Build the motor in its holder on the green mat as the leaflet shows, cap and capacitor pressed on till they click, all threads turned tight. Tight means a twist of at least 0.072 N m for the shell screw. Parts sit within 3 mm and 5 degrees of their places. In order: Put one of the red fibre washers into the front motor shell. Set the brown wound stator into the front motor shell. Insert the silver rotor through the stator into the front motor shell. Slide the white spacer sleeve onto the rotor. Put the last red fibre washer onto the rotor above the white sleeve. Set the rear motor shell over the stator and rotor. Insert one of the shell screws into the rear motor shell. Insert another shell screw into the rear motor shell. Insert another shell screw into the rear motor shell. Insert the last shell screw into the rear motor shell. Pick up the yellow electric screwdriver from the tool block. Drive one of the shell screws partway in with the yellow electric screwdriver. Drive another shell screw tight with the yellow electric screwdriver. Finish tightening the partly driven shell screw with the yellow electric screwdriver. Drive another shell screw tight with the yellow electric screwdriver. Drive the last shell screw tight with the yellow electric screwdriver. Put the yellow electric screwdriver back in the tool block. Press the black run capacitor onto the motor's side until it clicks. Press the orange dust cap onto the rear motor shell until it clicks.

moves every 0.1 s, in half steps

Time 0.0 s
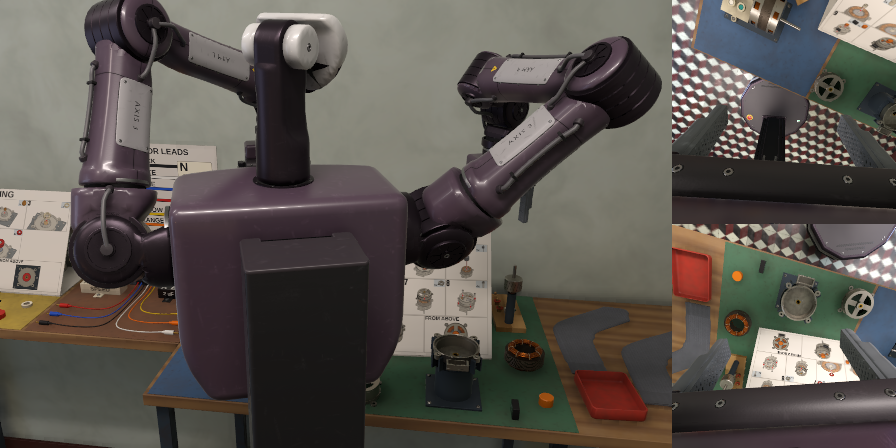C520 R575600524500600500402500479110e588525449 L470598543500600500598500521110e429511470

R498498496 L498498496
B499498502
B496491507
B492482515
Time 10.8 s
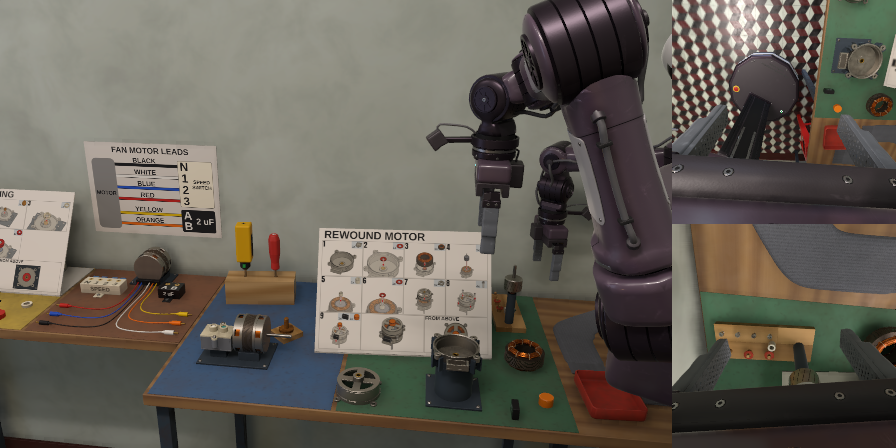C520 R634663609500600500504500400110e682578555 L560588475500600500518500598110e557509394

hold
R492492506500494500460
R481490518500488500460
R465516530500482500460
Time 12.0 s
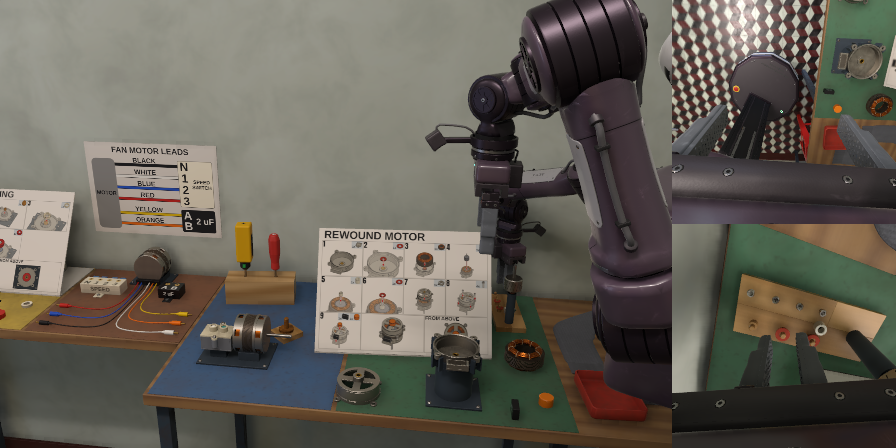C520 R614683628500600499523499403023e636589560 L559588475500600500518500598110e558509393

R487518494502532501500e459534485
R491526494502522501500e465538484
R495528495500512500500e473534485
R500518494e484522490
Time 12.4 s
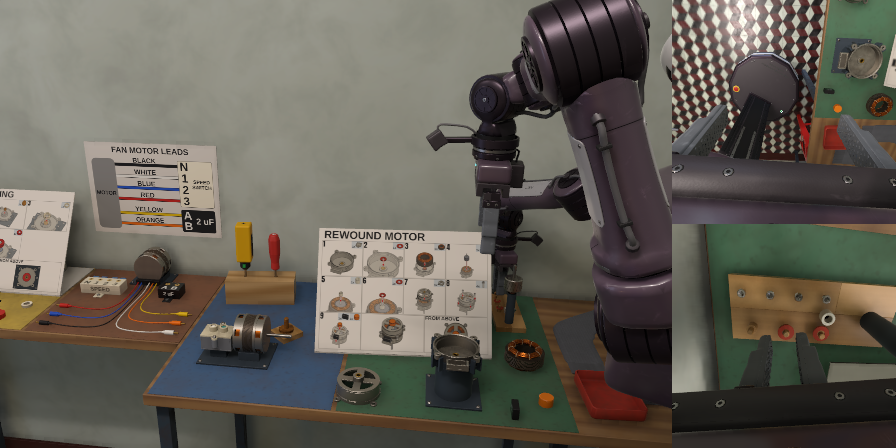C520 R611689628500600499505499400023e629596557 L560588475500600500518500598110e558509394

hold
hold
hold
hold
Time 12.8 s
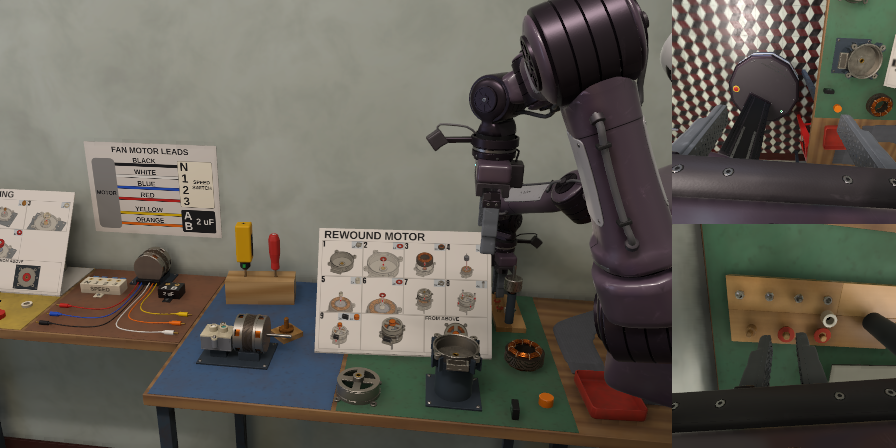C520 R611689628500600499505499400023e629596556 L560588475500600500518500598110e558509394

hold
R503496490
hold
hold
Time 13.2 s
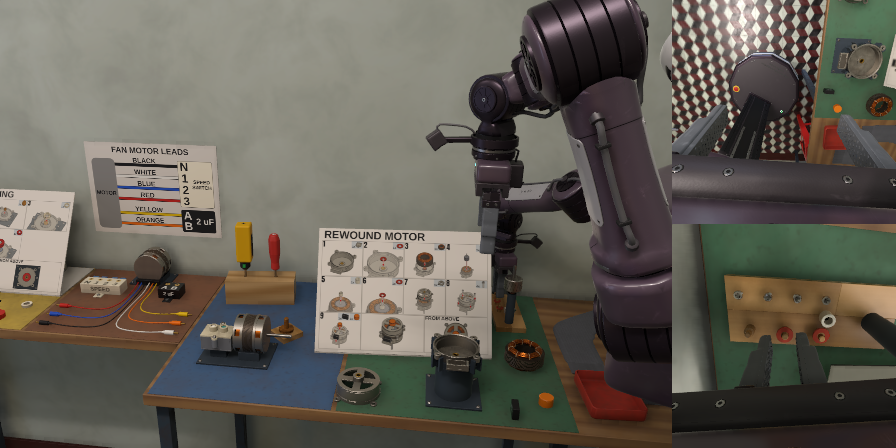C520 R611689628500600499505499400023e629596557 L560588475500600500518500598110e558509394

hold
R502508492502502501500
R502520492
R502520492
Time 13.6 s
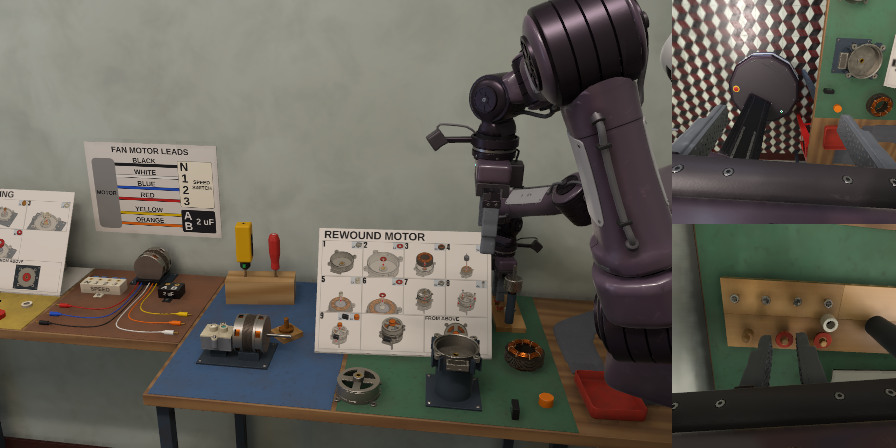C520 R612692628500600500504500400023e629597556 L560588475500600500518500598110e558509394

R500512492
hold
R502498494
R502496494502498501497
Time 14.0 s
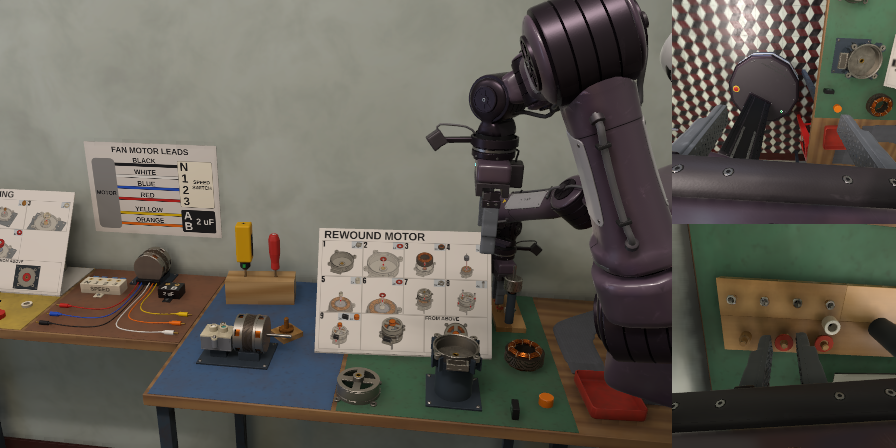C520 R611694628500600500504500400023e629599556 L560588475500600500518500598110e558509394

Re503496503
hold
hold
R502496492500502500497
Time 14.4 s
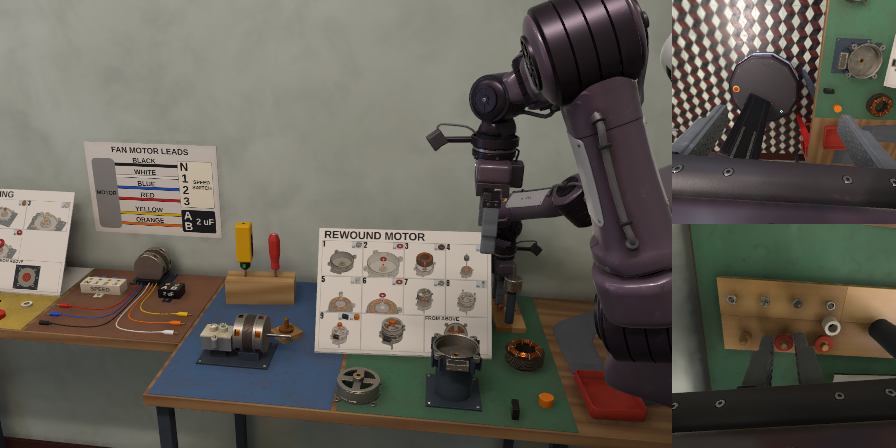C520 R611694628500600500505500400018e630598556 L560588475500600500518500598110e558509394

hold
R502496494500500500497
hold
hold
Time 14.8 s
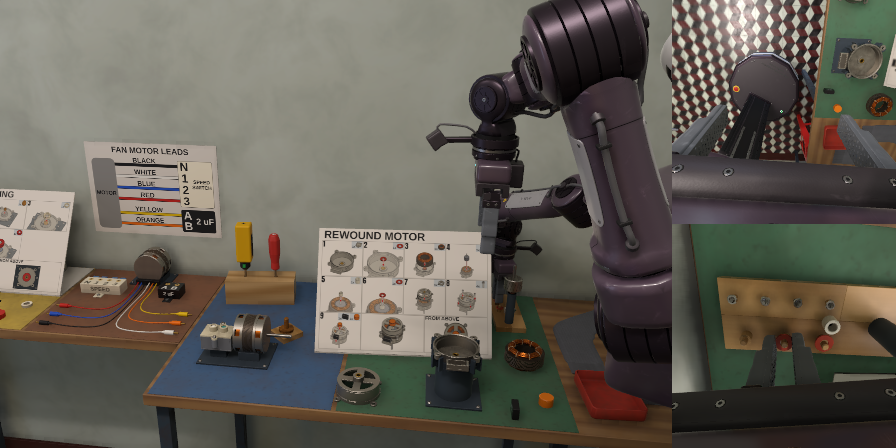C520 R611694628500600500504500400015e629598556 L560588475500600500518500598110e558509394

R502498492500500500497
hold
R502498492500500500497
hold
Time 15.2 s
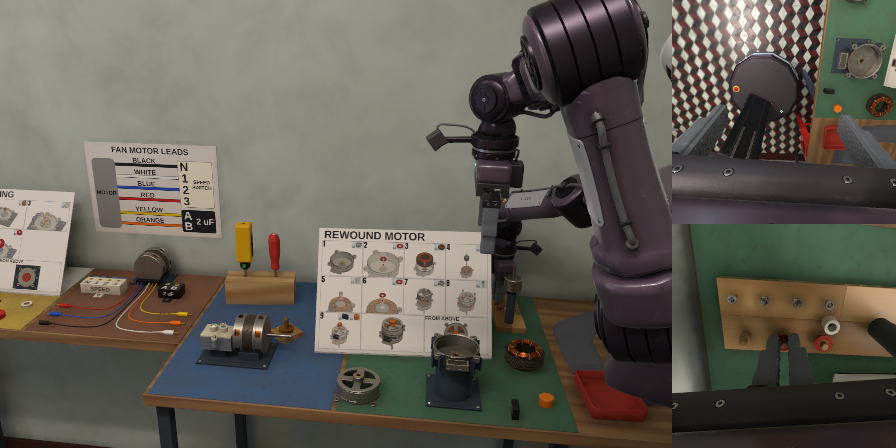C520 R611694628500600500504500400008e629598556 L560588475500600500518500598110e558509394

R502498492500500500497
R502496494
R502496494500500500516
hold
hold
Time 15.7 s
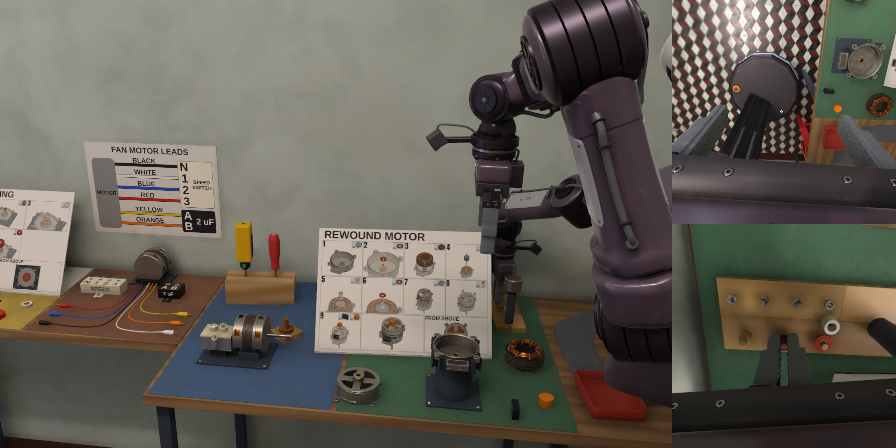C520 R611694628500600500504500400006e629599556 L560588475500600500518500598110e558509394

hold
hold
hold
hold
R502498492
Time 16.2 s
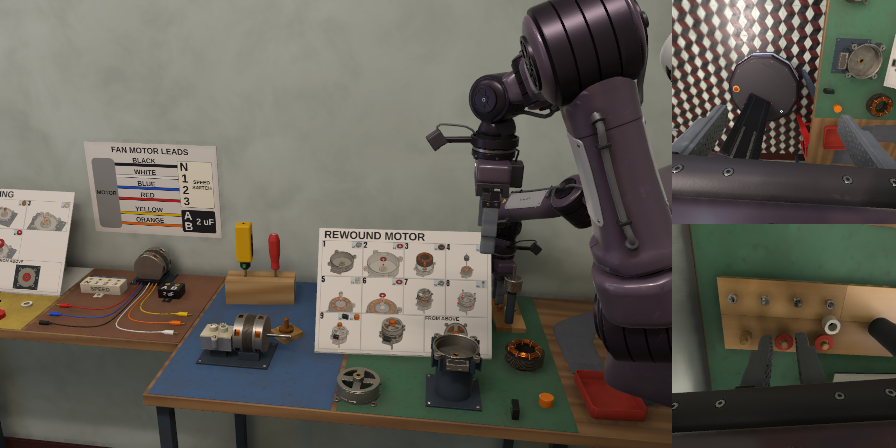C520 R611694628500600500504500400022e629599556 L560588475500600500518500598110e558509394

hold
R502498492
hold
hold
R502496494500500500497
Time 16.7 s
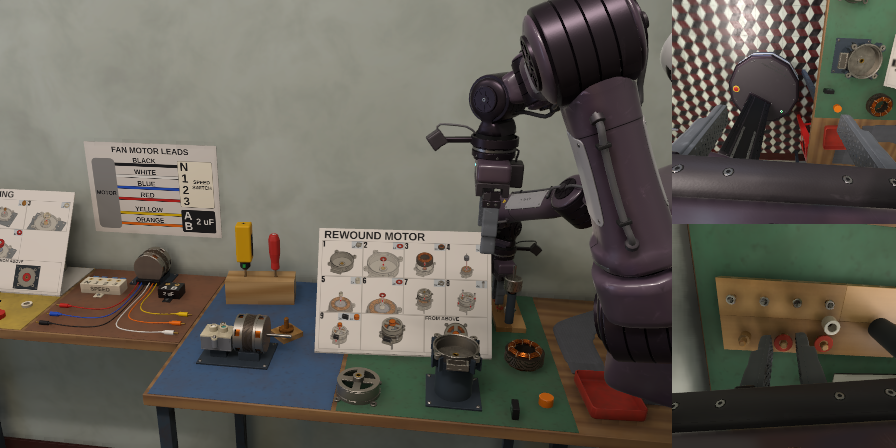C520 R611694628500600500504500400022e629599556 L560588475500600500518500598110e558509394

hold
hold
R502496494502500501497
hold
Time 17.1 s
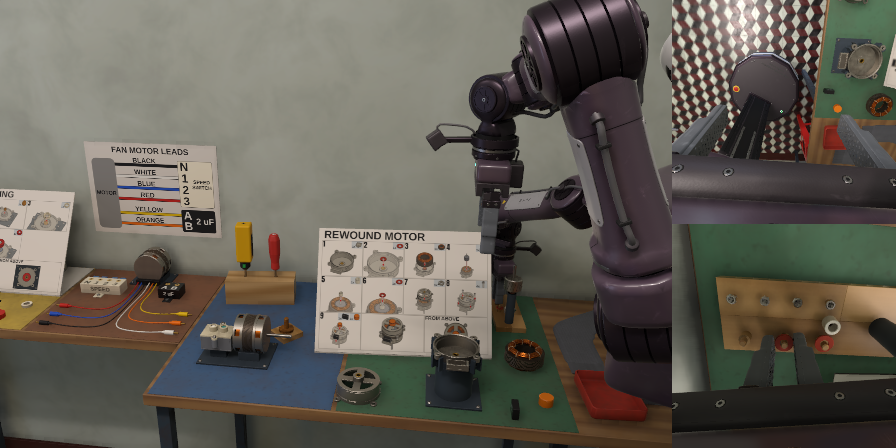C520 R611694628500600500504500400018e629599556 L560588475500600500518500598110e558509394

R504496493500500500497
hold
hold
hold
hold
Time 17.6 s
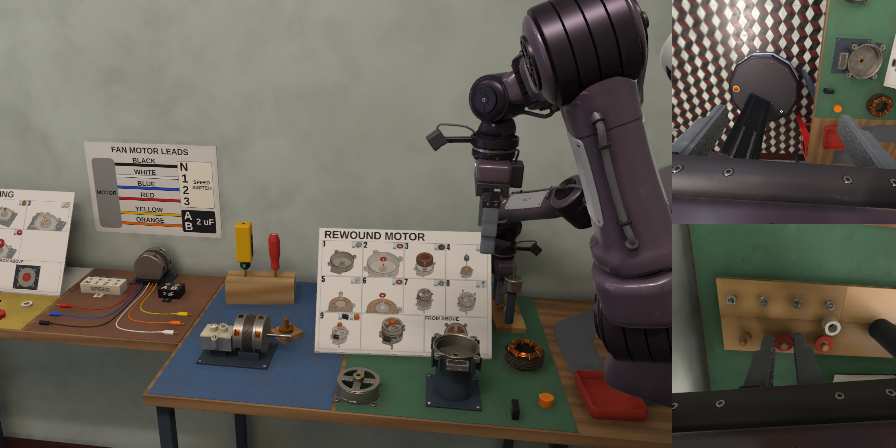C520 R611694628500600500504500400018e629599556 L560588475500600500518500598110e558509394

R502472494
R502446492
R501420488
R499400479
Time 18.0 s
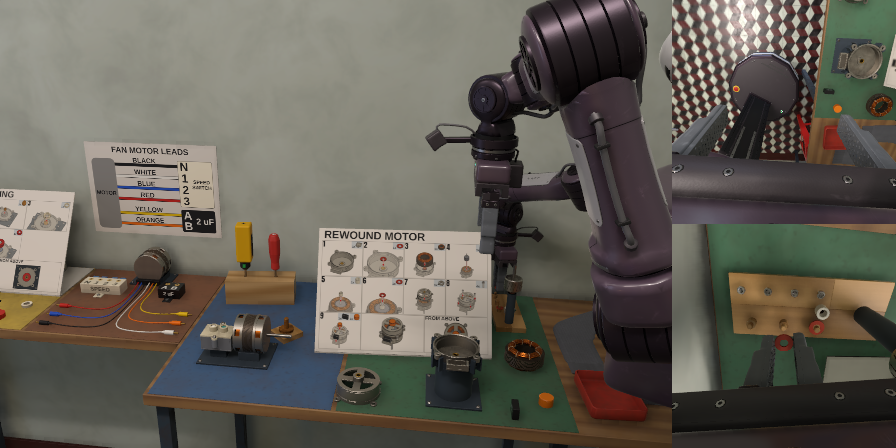C520 R611681627500600500504500400018e634591559 L559588475500600500518500598110e558509394

R496392468500502500500
R493398455
R487406441e562440500
R482418427498502499500e555444496
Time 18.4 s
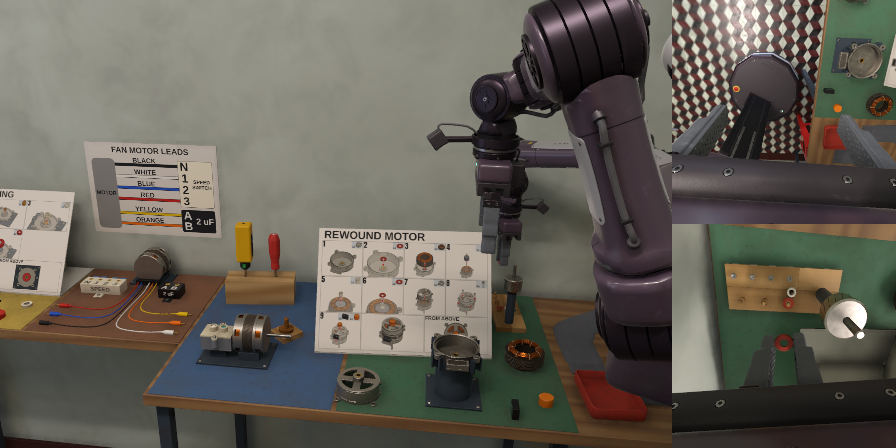C520 R608660617500600501503501400018e654575562 L560588475500600500518500598110e557509394

R479434416498504499500e545458493
R477448407498506499500e539470492
R474454402498506499500e531474492
R475460400498504499500e520476493
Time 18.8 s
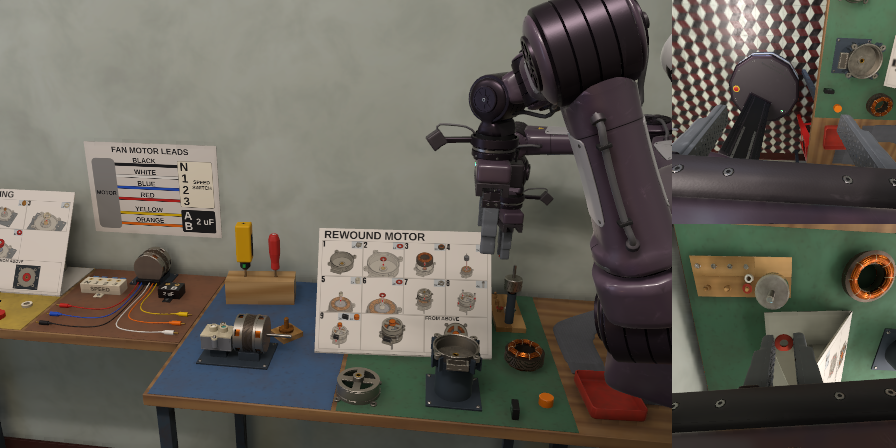C520 R603648598500600501500501400018e665568560 L560588475500600500518500598110e558509394

R473464400498504499500e508472494
R467468398498504499500e497472495
R461480397e486480498
R456494399e475482502
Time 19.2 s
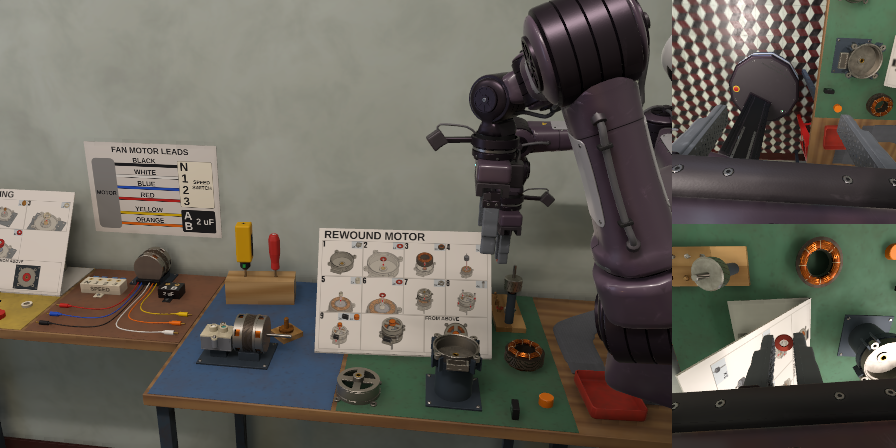C520 R595643576500600501498501400018e666563559 L560588475500600500518500598110e558509394

R451508404
R443524410
R439540418498496499500
R437548425498494499500
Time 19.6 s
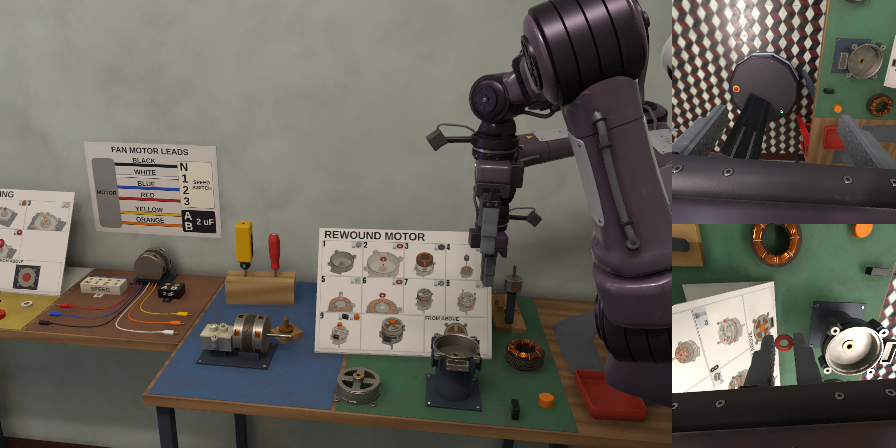C520 R583649558500600501500501400018e655561560 L560588475500600500518500598110e558509394

R437552427499494502500
R439550428499494502500e415504494
R442542422
R447536418500496500500
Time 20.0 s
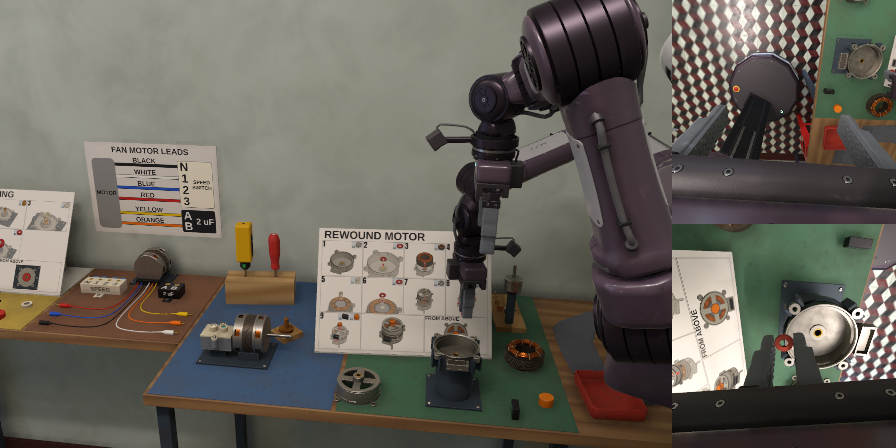C520 R569660541500600500503500400018e637562559 L560588475500600500518500598110e558509394

R460544425
R474554441
R488554468
R497544489
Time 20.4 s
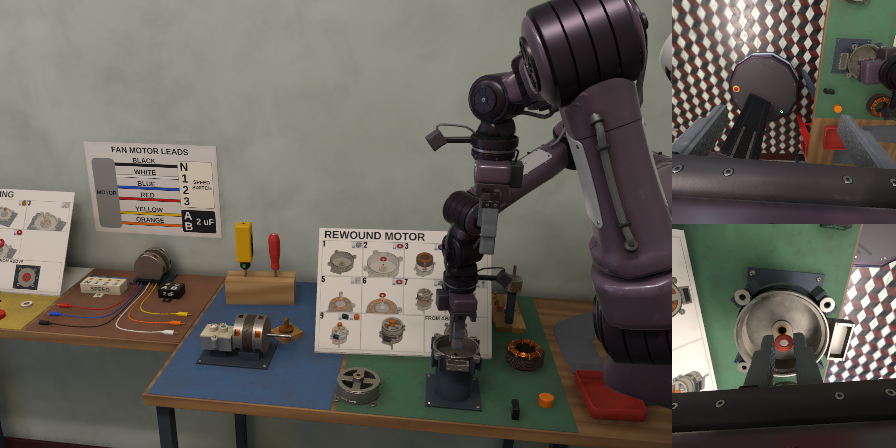C520 R564671531501600501504501400018e624568556 L559588475500600500518500598110e558509394

R502524499
hold
R502498499499500502500
hold
